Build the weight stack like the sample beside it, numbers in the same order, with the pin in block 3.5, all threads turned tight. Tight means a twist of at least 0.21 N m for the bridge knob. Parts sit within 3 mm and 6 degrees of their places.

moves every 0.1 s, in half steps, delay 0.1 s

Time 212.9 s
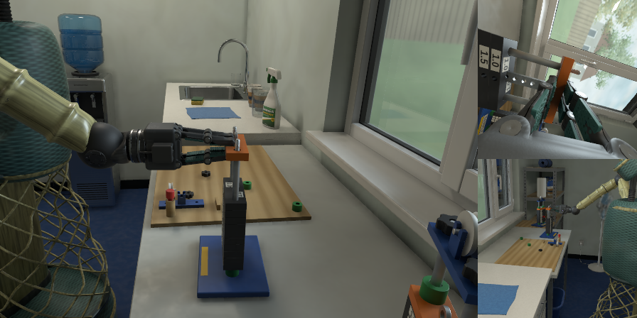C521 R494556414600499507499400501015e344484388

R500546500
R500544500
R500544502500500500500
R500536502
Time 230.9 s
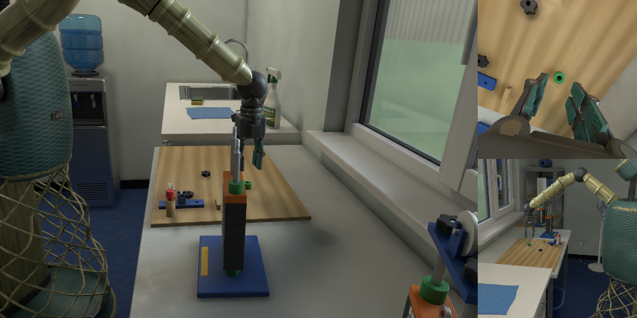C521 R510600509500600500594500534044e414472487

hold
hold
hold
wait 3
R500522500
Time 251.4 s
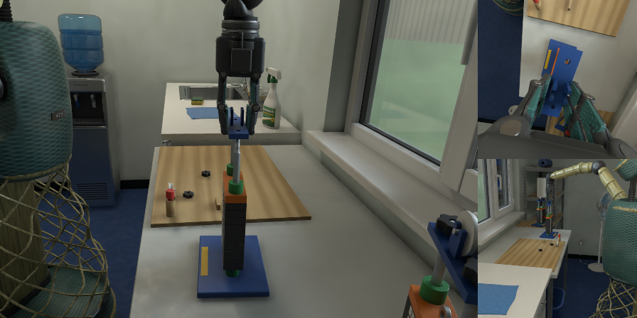C521 R500542411500600499600500508033e386458442

R500514502
R500512502
hold
R500500502
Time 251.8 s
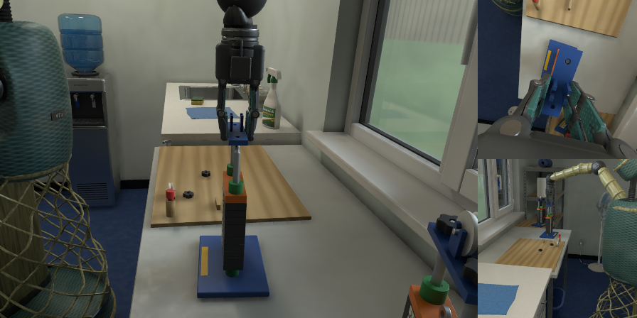C521 R500545411500600499600500508033e386458442

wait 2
R500508500
R500518500
R500522502
R500518502
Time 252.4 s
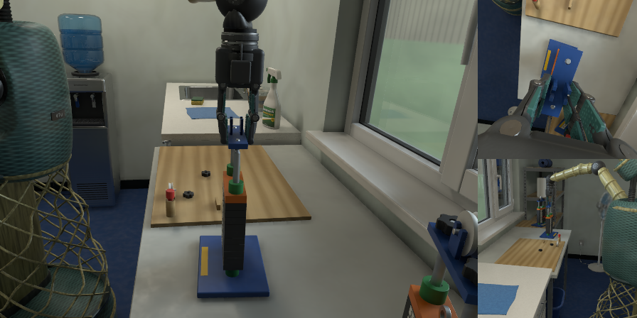C521 R500548411500600499600500508033e387459441

hold
hold
hold
hold
R500502500500500498514
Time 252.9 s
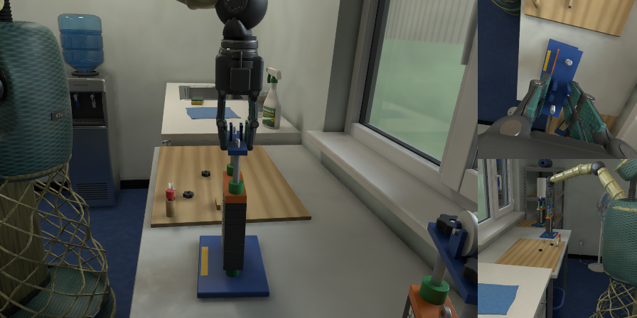C521 R500549411500600499600500508033e387459441

hold
hold
hold
R500486502
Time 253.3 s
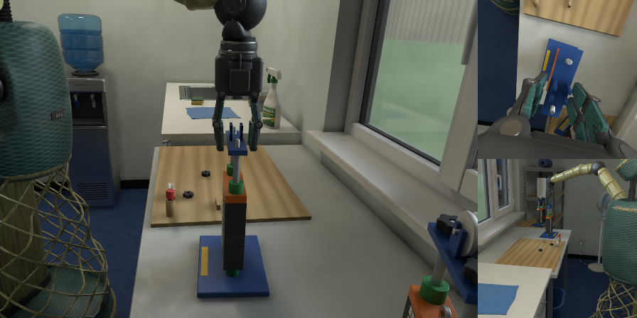C521 R500550411501600499600499508048e387459441

R500464502
R500440502e490488506
R499420504e486484507
R496426509498500500493e483480510
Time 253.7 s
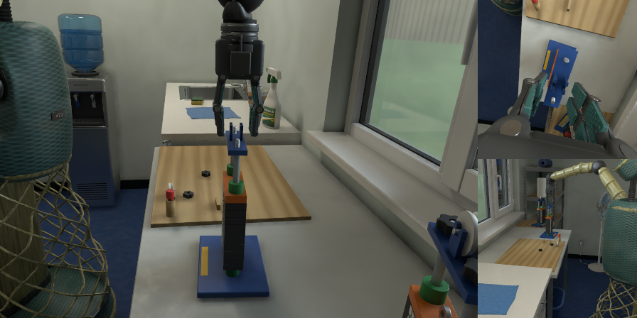C521 R500538412501600499600499508048e385457442

R493448521497498497500
R489478540497496493500
R482502560496494489500
R477522575496492489500
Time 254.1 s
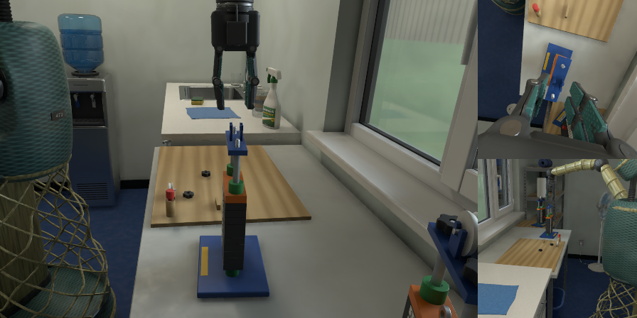C521 R498532419506600497599494510041e378450446

R472536588497490493500
R472550588498490501500e483476529
R474564584500492508500e502490525
R476572577501492513500e517500524
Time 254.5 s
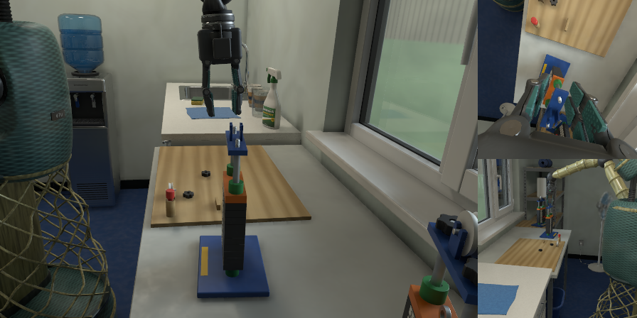C521 R491543438507600496598494517041e375444453

R473578572503492513500e524506522
R472580569502492511500e522508519
R470578569502492509500
R470580567503492507500
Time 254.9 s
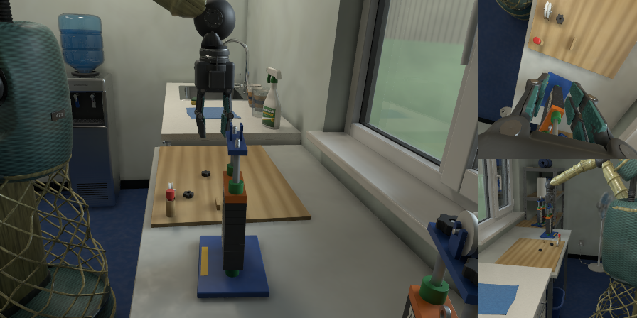C521 R485560453499600497597502523041e379445458

R470582567503492505500
R468582567502490500500
R466580566502490499500e517508514
R467580564502492499500e521512515
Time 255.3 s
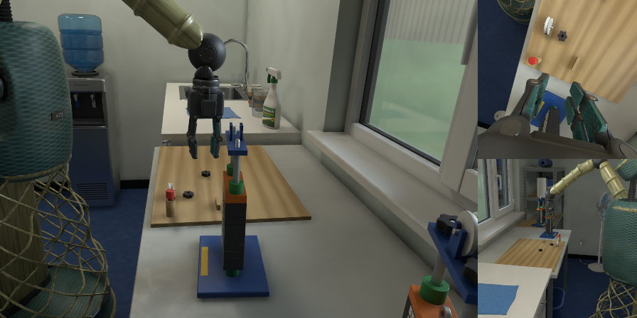C521 R478578467498600498595503530041e384446462

R469580563502492499500e526514520
R469578563502492499500e528514523
R470574561503492497500e527514525
R474562551e525514524
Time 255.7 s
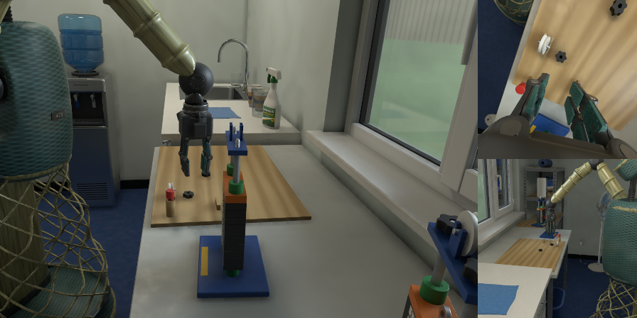C521 R471595480499600499593501536041e389449468

R481546537500496498500e521512517
R489528522e512508509
Re503504503
R498502501
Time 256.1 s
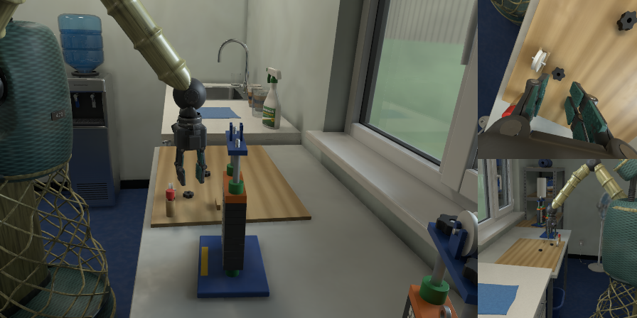C521 R468602486500600499593500537041e392451471

hold
hold
hold
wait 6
R500520500
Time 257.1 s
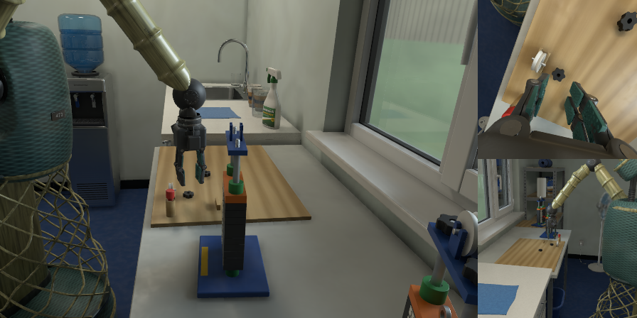C521 R468602486500600500593500537041e392451471

R500540500
R502548500
R504544501
R500540500
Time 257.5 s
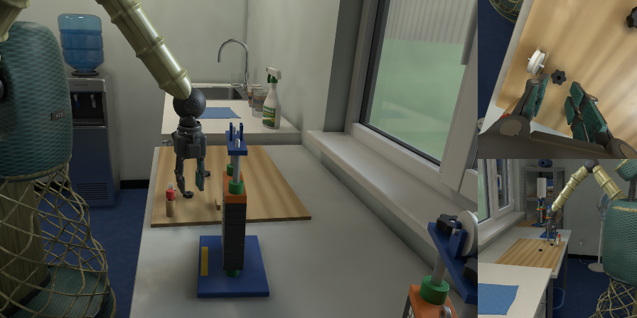C521 R469610485500600500593500537041e398456472

R500532500
R500518500
hold
hold
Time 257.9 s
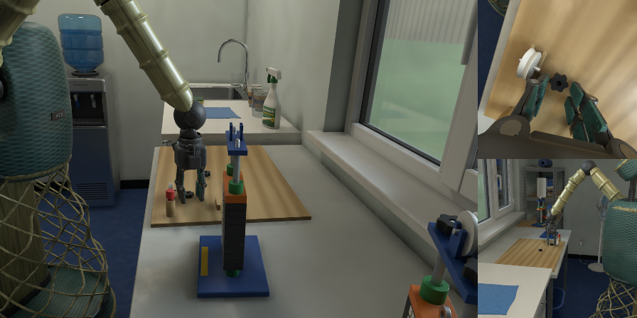C521 R469616485500600500593500537041e401459472

R500498502500500500476
hold
R500500500
hold
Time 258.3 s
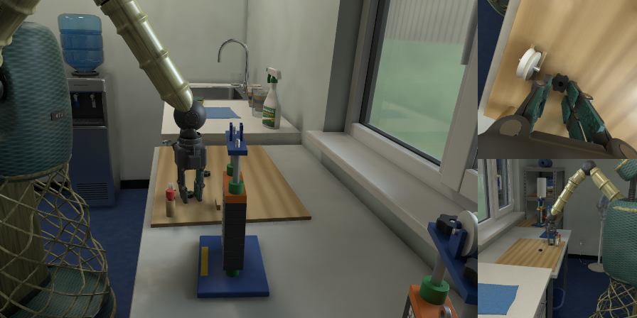C521 R469615485500600500593500537028e401459473

hold
hold
R500478500
R500452500
R501426494e457462482
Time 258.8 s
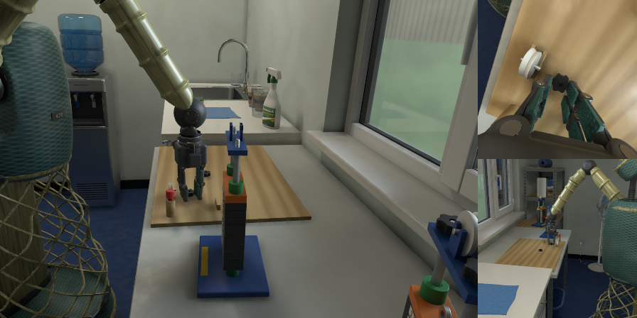C521 R469611485500600500593500537028e398456472

R505410487500496498500
R511404472500492498500
R515406460499490498500
R521410452497486497500
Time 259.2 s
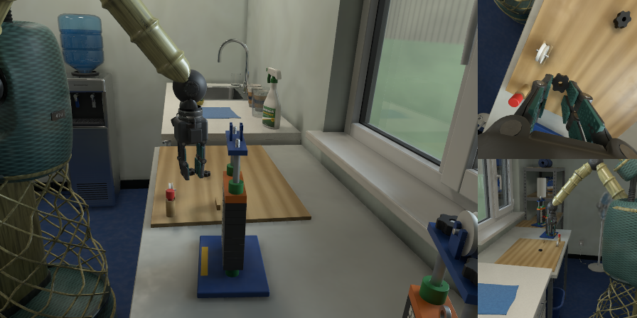C521 R471591480502600500591498542028e386447466

R525414446497484497500e455482455
R526416440499484496500
R527416438499484496500
R526418440497484497500
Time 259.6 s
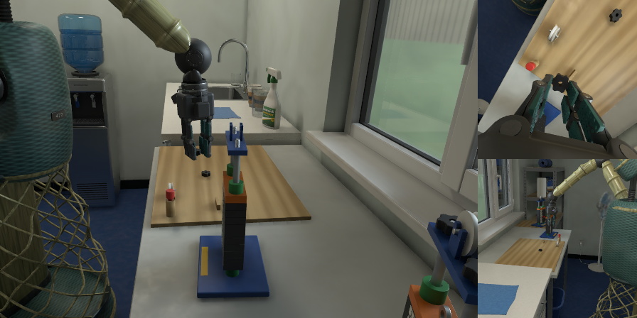C521 R477572467505600499585496552028e376444456

R528416443497484497500
R530418441499486498500e475500457
R529420437498486500500e481506457
R529424435500486502500
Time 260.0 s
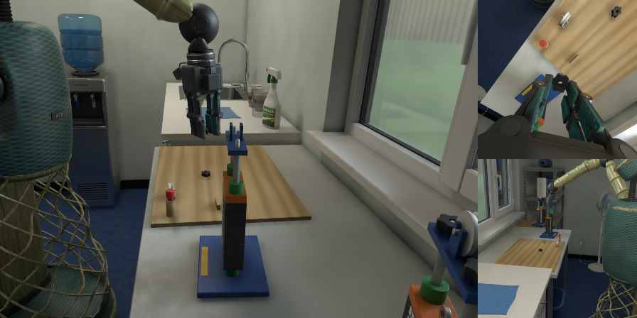C521 R483554454507600498578496562028e371444447

R531424435499486504500
R532428433500488508500
R535434430502488511500
R539448421502488511500
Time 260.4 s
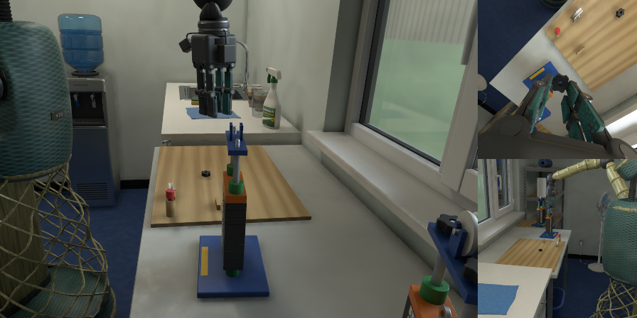C521 R490538439502600500572499569028e373448441

R541462413500488508500e541546473
R542476409499488504500e542552471
R542484405500486502500e542554471
R541494403498486500500
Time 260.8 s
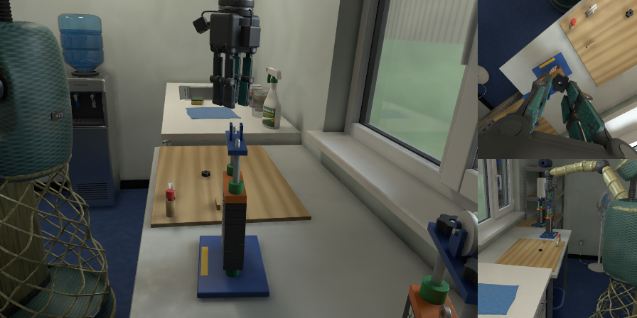C521 R499532420497600501565501576028e382459435

R540500407499486498500
R535504420499488496500
R529508435499490496500
R518518459499494496500
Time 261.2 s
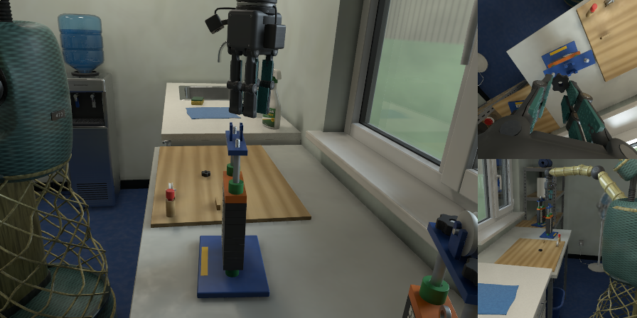C521 R507532402499600501558500582028e390470430

R510524482499496498500
R503516495
R500504500498500500500
R500500502
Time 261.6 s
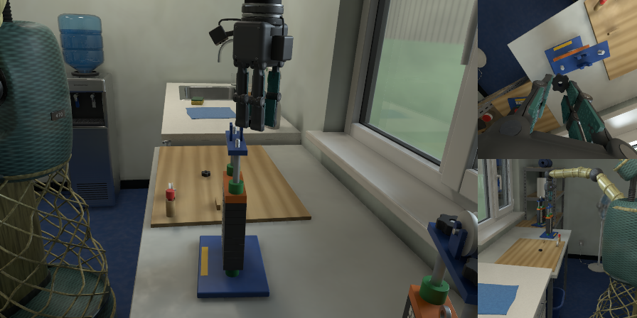C521 R508536399500600500556500583028e391472429

hold
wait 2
R500498502
hold
hold
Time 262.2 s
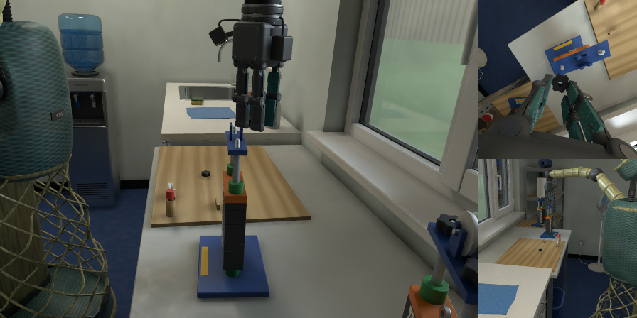C521 R508536399500600500556500583028e391472429

hold
R488508509
R478516515
R478522515
R487524511
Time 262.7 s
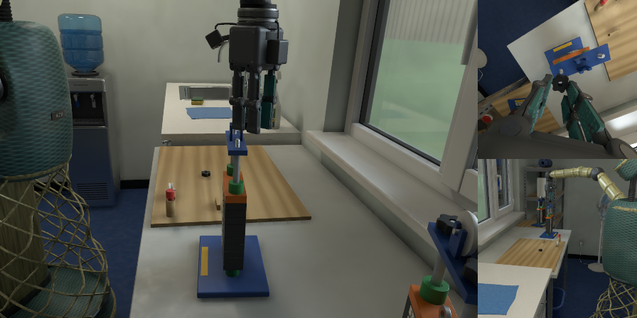C521 R505538401500600500556500583028e388469428

R497522505
R500518502e498508491
R500514502
R500512502
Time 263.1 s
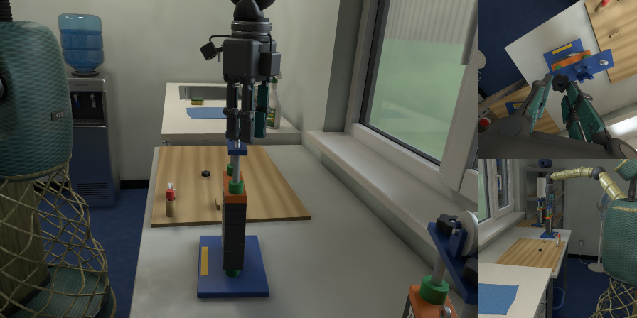C521 R504543402500600500556500583028e387470427

hold
hold
hold
hold
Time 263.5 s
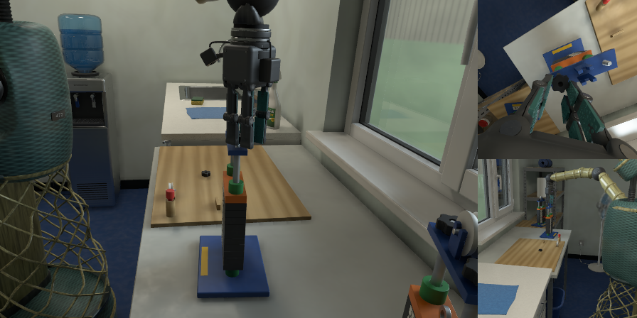C521 R504544402500600500556500583028e387470427

hold
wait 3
R500502502
R500506502500508500500
R494506499500548500500
